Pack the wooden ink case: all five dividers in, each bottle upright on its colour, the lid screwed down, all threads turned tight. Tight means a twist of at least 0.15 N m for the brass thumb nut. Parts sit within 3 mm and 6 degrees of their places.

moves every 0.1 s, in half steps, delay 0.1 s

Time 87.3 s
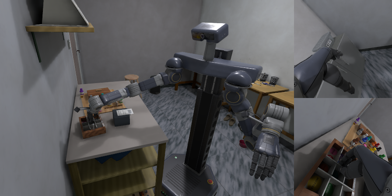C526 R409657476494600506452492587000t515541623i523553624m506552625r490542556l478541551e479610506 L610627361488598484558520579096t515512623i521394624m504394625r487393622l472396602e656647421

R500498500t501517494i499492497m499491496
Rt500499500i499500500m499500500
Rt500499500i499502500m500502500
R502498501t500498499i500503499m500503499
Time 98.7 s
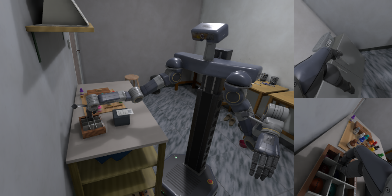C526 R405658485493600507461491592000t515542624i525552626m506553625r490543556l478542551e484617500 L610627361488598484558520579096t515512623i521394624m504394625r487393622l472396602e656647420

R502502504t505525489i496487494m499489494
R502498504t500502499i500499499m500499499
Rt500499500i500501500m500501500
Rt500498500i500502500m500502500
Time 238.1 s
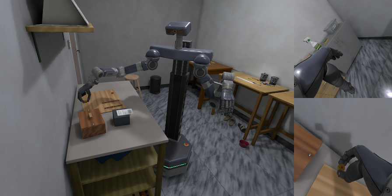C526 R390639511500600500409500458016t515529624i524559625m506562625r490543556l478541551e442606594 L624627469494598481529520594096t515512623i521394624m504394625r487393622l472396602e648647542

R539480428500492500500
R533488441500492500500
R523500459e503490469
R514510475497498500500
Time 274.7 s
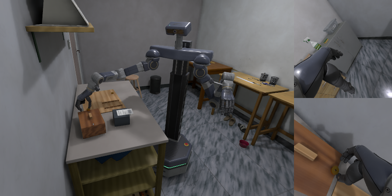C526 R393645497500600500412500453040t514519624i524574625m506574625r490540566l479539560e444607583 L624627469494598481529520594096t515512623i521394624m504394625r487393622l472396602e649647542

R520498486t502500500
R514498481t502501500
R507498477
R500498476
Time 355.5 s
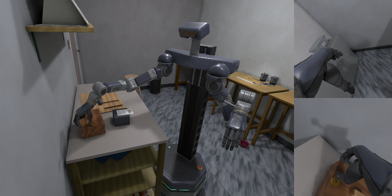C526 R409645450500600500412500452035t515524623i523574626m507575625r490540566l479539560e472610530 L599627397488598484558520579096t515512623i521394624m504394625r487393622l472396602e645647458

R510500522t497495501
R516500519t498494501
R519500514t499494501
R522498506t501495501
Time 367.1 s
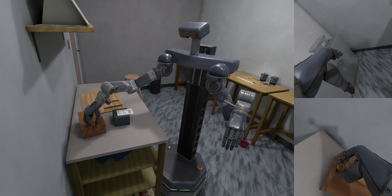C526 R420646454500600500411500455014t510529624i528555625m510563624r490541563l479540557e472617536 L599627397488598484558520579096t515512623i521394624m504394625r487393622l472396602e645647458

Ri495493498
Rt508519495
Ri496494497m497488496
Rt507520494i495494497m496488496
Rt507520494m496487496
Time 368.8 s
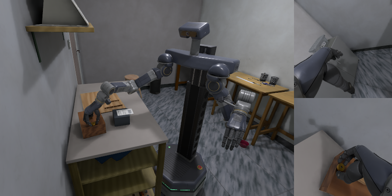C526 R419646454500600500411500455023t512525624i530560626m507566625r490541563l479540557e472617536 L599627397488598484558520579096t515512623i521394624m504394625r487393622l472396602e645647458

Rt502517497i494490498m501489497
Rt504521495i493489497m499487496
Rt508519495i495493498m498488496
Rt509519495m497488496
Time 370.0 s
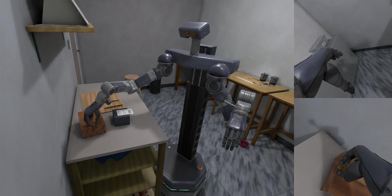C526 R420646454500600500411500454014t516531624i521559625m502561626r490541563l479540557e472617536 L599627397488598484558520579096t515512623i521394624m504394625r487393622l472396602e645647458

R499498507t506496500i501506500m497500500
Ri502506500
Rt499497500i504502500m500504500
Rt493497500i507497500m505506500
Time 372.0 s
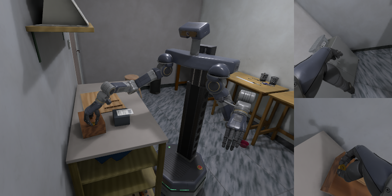C526 R420645453500600500411500454013t516531624i520558625m503562626r490541563l479540557e472617536 L599627397488598484558520579096t515512623i521394624m504394625r487393622l472396602e645647458

Rt506496500i501507500m497499499
Rt501496500i503503500m499501499
Rt495496500i506499501m503505500
Rt490497500i508495500m507506500
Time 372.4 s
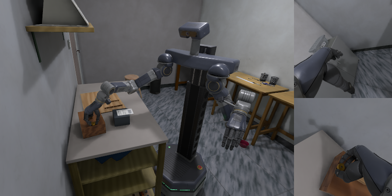C526 R419645455500600500411500455021t522527624i522565625m500561625r490541563l479540557e472617536 L599627397488598484558520579096t515512623i521394624m504394625r487393622l472396602e645647458

Rt489499500i508493500m509505500
Rt493503500i504493500m507501500
Rt499511499i498492499m503494499
Rt503519496i493490497m500488497
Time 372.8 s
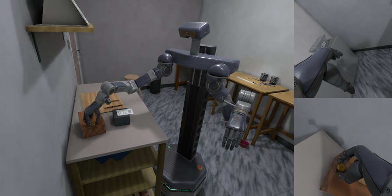C526 R420646454500600500411500455020t510527624i531557626m509566625r490541563l479540557e472617536 L599627397488598484558520579096t515512623i521394624m504394625r487393622l472396602e645647458

Rt504521495i493490497m499487497
Rt508518495i495494498m498488496
Rt509518495
Rt509519494i496494497m496488495
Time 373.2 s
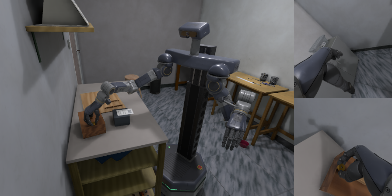C526 R420645454500600500411500455014t511530624i526555626m510562626r490541563l479540557e472617536 L599627397488598484558520579096t515512623i521394624m504394625r487393622l472396602e645647458

Ri496494497m496487495
Rt506519493i496495497m496487495
Rt505519493i496495497m496486495
Rt504519493i496495497
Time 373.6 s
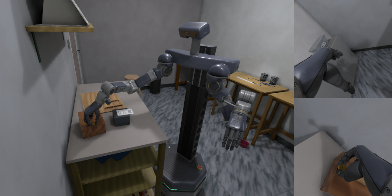C526 R420645454500600500411500455013t517531624i523556625m507562626r490541563l479540557e472617536 L599627397488598484558520579096t515512623i521394624m504394625r487393622l472396602e645647458

Rt504519494m498485495
Ri497495498
Rt502495501i500508502m497498500
Rt500490501i502511502m497501499
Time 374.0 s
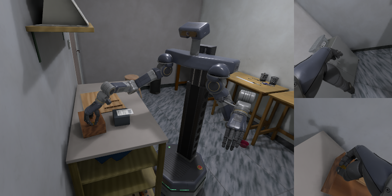C526 R420645454500600500411500455000t523541622i519555624m502557625r490541563l479540557e472617536 L599627397488598484558520579096t515512623i521394624m504394625r487393622l472396602e645647458

Rm497505500
Rt495487502i505503500m501506500
Rt490490502i507497500m506506500
Rt486491502i508494500m509505500
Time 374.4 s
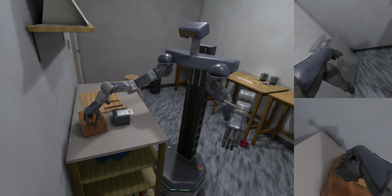C526 R419645454500600500411500455016t523533623i524565626m501563625r490541563l479540557e472617536 L599627397488598484558520579096t515512623i521394624m504394625r487393622l472396602e645647458

Rt487494501i506493500m508503500
Rt491502500i501493499m504497499
Rt496512498i495490498m501490498
Rt498518496i493489497m499487497
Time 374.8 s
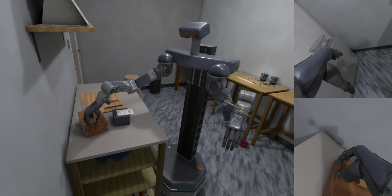C526 R420645453500600500411500455015t517530624i530556625m509564625r490541563l479540557e472617536 L599627397488598484558520579096t515512623i521394624m504394625r487393622l472396602e645647458

Rt502516495i495493498m498489496
Ri498498499m498494498
Ri498500499
Rt501507497i497499499m498498500
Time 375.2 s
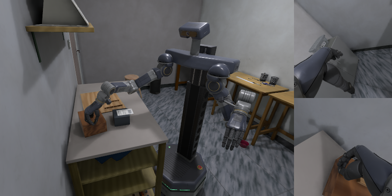C526 R420645454500600500411500455000t519542621i525551624m508553622r490541563l479540557e472617536 L599627397488598484558520579096t515512623i521394624m504394625r487393622l472396602e645647458

Rm498498499
Ri497498498m498497499
Rt502506497i497498498m498496499
hold
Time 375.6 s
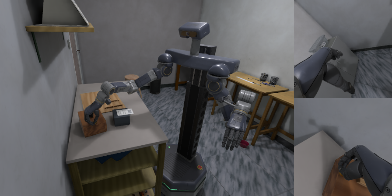C526 R420645454500600500411500455000t518543621i522553624m505552622r490541563l479540557e472617536 L599627397488598484558520579096t515512623i521394624m504394625r487393622l472396602e645647458

Rt503506498i498498499m499495499
Rt503487504i499508502m497506503
Rt504484504i501511502m495508503
Rt504484503m496508502
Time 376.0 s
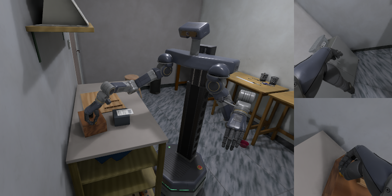C526 R420645454500600500411500455002t521539622i520558625m503555624r490541563l479540557e472617536 L599627397488598484558520579096t515512623i521394624m504394625r487393622l472396602e645647458

Rt499490501i504504500m499506500
Rt494495500i507499500m504506500
Rt489497500i508495500m508506500
Rt489499500i507493500m509505500
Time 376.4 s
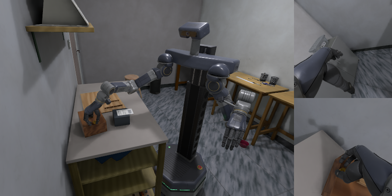C526 R420646455500600500411500455023t518525624i526564625m502564625r490541563l479540557e472617536 L599627397488598484558520579096t515512623i521394624m504394625r487393622l472396602e645647458

Rt493504500i502493500m506500500
Rt498513498i497491499m502493498
Rt501521495i493489497m499487497
Rt506522495i494492498m498487496
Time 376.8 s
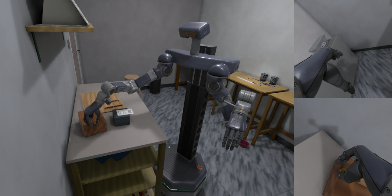C526 R420645454500600500411500455015t513528624i528554625m510562624r490541563l479540557e472617536 L599627397488598484558520579096t515512623i521394624m504394625r487393622l472396602e645647458

Rt505517495
Ri499500500m498493497
Ri498500499m498494498
Rt501507497m497495498
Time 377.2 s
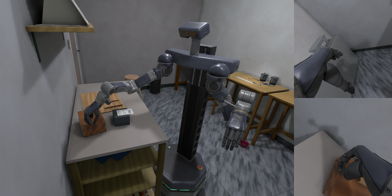C526 R420646454500600500411500455000t518542622i524551625m509556623r490541563l479540557e472617536 L599627397488598484558520579096t515512623i521394624m504394625r487393622l472396602e645647458

Rt502507497i497499498m497494498
Rt502507497i497498498m497493498
Ri497498498
Rm498494498
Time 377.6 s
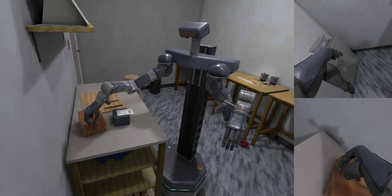C526 R420646454500600500411500455000t518544621i521554624m505554623r490541563l479540557e472617536 L599627397488598484558520579096t515512623i521394624m504394625r487393622l472396602e645647458

Rt499503499m499497499
Rt501497501i500501500m498500500
Rt504487503i501508502m496506501
Rt506483503i502511502m495508501
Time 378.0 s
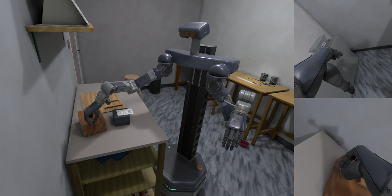C526 R420645454500600500411500455000t517542621i520555624m503554624r490541563l479540557e472617536 L599627397488598484558520579096t515512623i521394624m504394625r487393622l472396602e645647458

Rt503486502m497507501
Rt499492501i503503501m500505501
Rt496496500i504499500m503504500
Rt495498500i505498500m504503500
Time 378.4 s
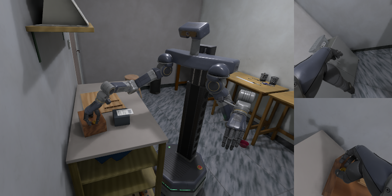C526 R419645455500600500411500455022t521526624i523565626m500562625r490541563l479540557e472617536 L599627397488598484558520579096t515512623i521394624m504394625r487393622l472396602e645647458

Rt501500500i499501500m499500500
Rt498500501i498504500m502503501r500500501l500500501
Rt497500500m504504500r500500502l500499503
Rt496501500r500500502
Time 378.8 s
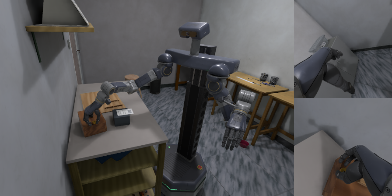C526 R420645454500600500411500455025t518525624i524566626m502565626r490541564l478540557e472617536 L599627397488598484558520579096t515512623i521394624m504394625r487393622l472396602e645647458

Rt498494500i500507500m503508500l500500501
Rm501507500r500499501l501500500
hold
hold
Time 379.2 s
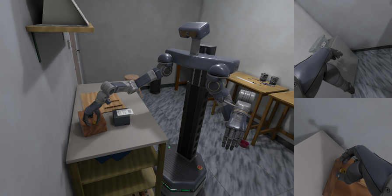C526 R420645454500600500411500455038t515521624i524573626m506573625r490540566l479540559e472617536 L599627397488598484558520579096t515512623i521394624m504394625r487393622l472396602e645647458

hold
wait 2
R502486513
R503476521
R503492521
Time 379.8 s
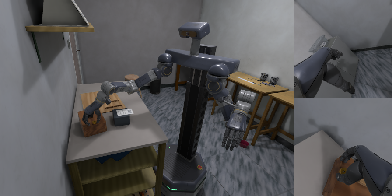C526 R420644456500600500411500455040t515519624i524574626m506574625r490540566l479539559e472617538 L599627397488598484558520579096t515512623i521394624m504394625r487393622l472396602e645647458

R503516518
R504518511
R502506504
hold
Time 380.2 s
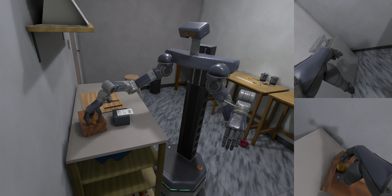C526 R420646459500600500411500455040t515519624i524574626m506574625r490540566l479539559e473620540 L599627397488598484558520579096t515512623i521394624m504394625r487393622l472396602e645647458

hold
Rt500505500i500495500m500496500
Ri500494500m500495500
Rt500505500i500494500m500495500
Rt500504500i500494500m500495500
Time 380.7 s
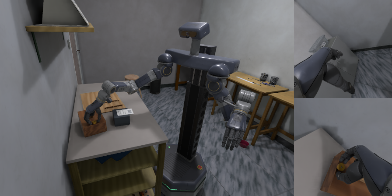C526 R420646459500600500411500455030t515524624i524568626m506570625r490540566l479539559e473620540 L599627397488598484558520579096t515512623i521394624m504394625r487393622l472396602e645647458

Rt500504500i500494500m500495500
Rt500504500i500493500m500495500
Rt500504500i500493500m500495500
Rt500504500i500493499m500495500
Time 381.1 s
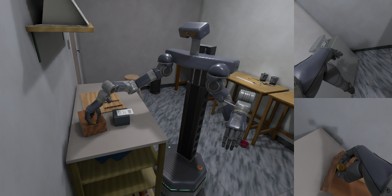C526 R420646459500600500411500455019t515528624i524561626m506564625r490540566l479539559e473620540 L599627397488598484558520579096t515512623i521394624m504394625r487393622l472396602e645647458

Rt500499500i500499499m500495500
Rt500505499i499495499m500498499
Rt501512497i498493498m500496498r500501498l500500498
Rt501516495i498490497m500495497r500500497
Rt501512496i499492497r500500497l500500497
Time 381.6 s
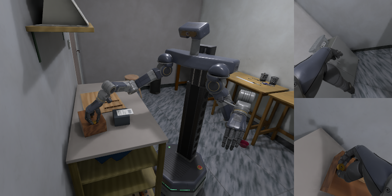C526 R420646458500600500411500455016t515530624i524560626m507562625r490540564l479540558e473620540 L599627397488598484558520579096t515512623i521394624m504394625r487393622l472396602e645647458

Rr500500497
Rt501511497r500500497l501501498
Rr500500497l501501498
hold
Rr500501497l500500498
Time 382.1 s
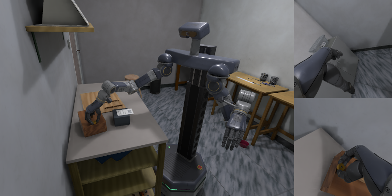C526 R420646459500600500411500455016t515529624i525560626m507562625r490540560l479540554e473620540 L599627397488598484558520579096t515512623i521394624m504394625r487393622l472396602e645647458

hold
Rr500501498l500500498
hold
Rr499501498l500501498
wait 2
Rr500502499
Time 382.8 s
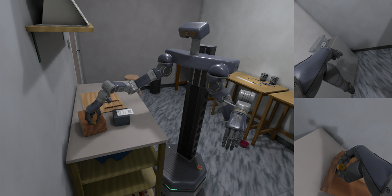C526 R420646459500600500411500455016t515529624i525560626m507562625r490543556l478541551e473620540 L599627397488598484558520579096t515512623i521394624m504394625r487393622l472396602e645647458

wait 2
Rt500509497i499496498m499496498r500499501l500500501
Rt500496500i503503500m498504500r500498502l500499502
Rt500495500r500498503
Rt498496500i504501500m501504500l501499502
Rt496498500i504498500m504503500r500500502l501500502
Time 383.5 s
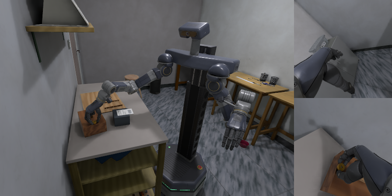C526 R420646459500600500411500455023t515525624i528562626m505565625r490541558l478540553e473620540 L599627397488598484558520579096t515512623i521394624m504394625r487393622l472396602e645647458

Rt494500500i504496500m505502500r500500502
Rt496502500i502496500m504501500
Rt499508499i498494499m502496499l500500501
Rt503516497i494491498m500490498r500500501
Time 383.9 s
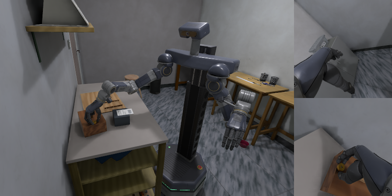C526 R420646459500600500411500455019t510528624i531557626m511566625r490541560l479540555e473620540 L599627397488598484558520579096t515512623i521394624m504394625r487393622l472396602e645647458

Rt505521495i493490497m498487497
Rt509518495i495493498m497488496
Ri495494498l501500501
Rt509518495r500500501
Rt509519494i495494497m496488496
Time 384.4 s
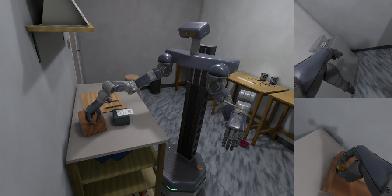C526 R420646458500600500411500455014t511530624i527556626m510563625r490541561l479540556e473620540 L599627397488598484558520579096t515512623i521394624m504394625r487393622l472396602e645647458

Ri495494497m495488496
Rt509520494i495494497m495487496
Ri495494497m497486495
Rm498486495
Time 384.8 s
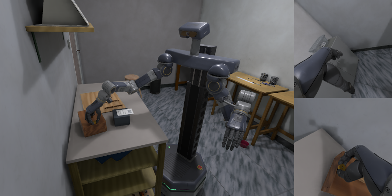C526 R421646458500600500411500454013t516531624i522557625m505562626r490541562l479540556e473620539 L599627397488598484558520579096t515512623i521394624m504394625r487393622l472396602e645647458

Rt505519494i497494498m499485495
Rt503497500i499507501m497497499
Rt502492501i500511502m497500500
R500498506500500500500t501487502i501512501m497504500
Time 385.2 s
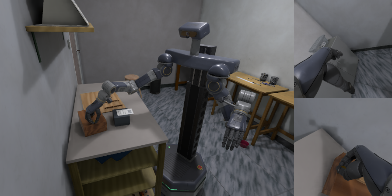C526 R420646458500600500411500455003t524539622i519558625m501557625r490541562l479540556e472619540 L599627397488598484558520579096t515512623i521394624m504394625r487393622l472396602e645647458

Rt497487502i504505500m500505500
Rt490491501i508498500m505506500
Rt487496500i510494500m509507500
Rt488499500i508493500m510505500
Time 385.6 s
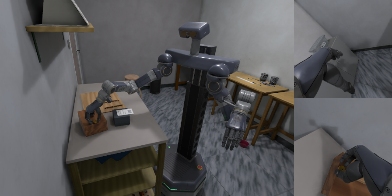C526 R420645459500600500411500455024t519526624i526565626m503564625r490541562l479540556e473620540 L599627397488598484558520579096t515512623i521394624m504394625r487393622l472396602e645647458

R500500503t492505500i503493500m506500500
Rt499515498i497491499m502492499
Rt503523495i493489497m499487497
Rt507522495m498487496
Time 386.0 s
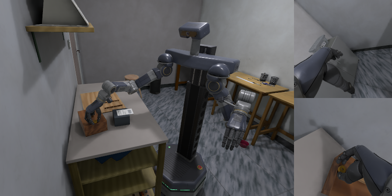C526 R421646459500600500411500455015t512528624i529554625m511563624r490541562l479540556e473620540 L599627397488598484558520579096t515512623i521394624m504394625r487393622l472396602e645647458

Ri497497499
Rt506519494i498499499m496489496
Ri497499499
Rt506520493m495489496
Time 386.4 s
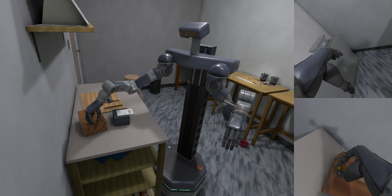C526 R421645459500600500411500455012t515530624i524552624m510562625r490541562l479540556e473620540 L599627397488598484558520579096t515512623i521394624m504394625r487393622l472396602e645647458

Ri496499499m495488496
Rt506520493
Ri497499499m497487496
Ri498500499m498487495
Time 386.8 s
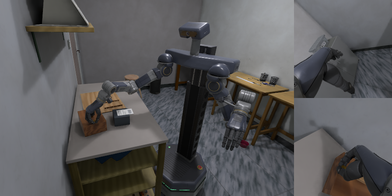C526 R420646458500600500411500454000t522542621i520554624m505557624r490541562l479540556e473620540 L599627397488598484558520579096t515512623i521394624m504394625r487393622l472396602e645647458

Rt500489504i498509502m497501501
Rt501486504i500511502m496505502
Rt502484503i501511501m497506501
Rt498487502i503506500m498505500
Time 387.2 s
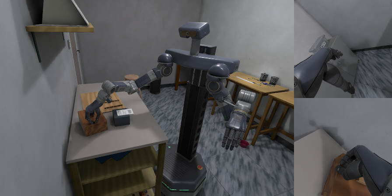C526 R420645459500600500411500455014t525532624i519564626m500559625r490541562l479540556e473620540 L599627397488598484558520579096t515512623i521394624m504394625r487393622l472396602e645647458

Rt493493500i506500500m503506500
Rt489496500i509495500m508507500
Rt487498500i509492500m510506500
Rt490502500i505493500m508502500
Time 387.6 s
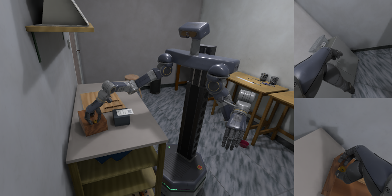C526 R420646458500600500411500455025t516524624i529562626m507567625r490541562l479540556e473620540 L599627397488598484558520579096t515512623i521394624m504394625r487393622l472396602e645647458

Rt495511498i499492499m503495499
Rt501520496i494490498m500489497
Rt503524494i493489497m498487497
Rt506519495i496495499m498490497
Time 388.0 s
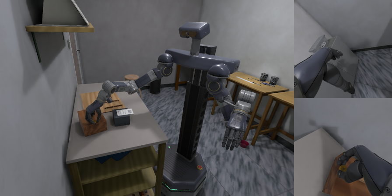C526 R421646458500600500411500455009t515531624i525550624m511562624r490541562l479540556e473620540 L599627397488598484558520579096t515512623i521394624m504394625r487393622l472396602e645647458

hold
Ri499502500m496490496
Rt501513495i498502499
Rt501514494i497502499m495490496
